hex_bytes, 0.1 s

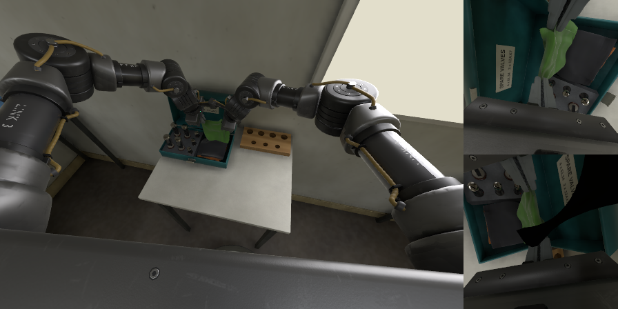R -32 537 546, -27 84 47, 19 -44 88, 2. L -132 538 568, 13 90 42, -19 43 -88, 3. Base. Head 5 55. Camera 694, 0 82 57, 100 0 0

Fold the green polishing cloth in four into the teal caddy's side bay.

7EF8458347CE8067E4FFF7F77BD835847802811FFF800800800800800
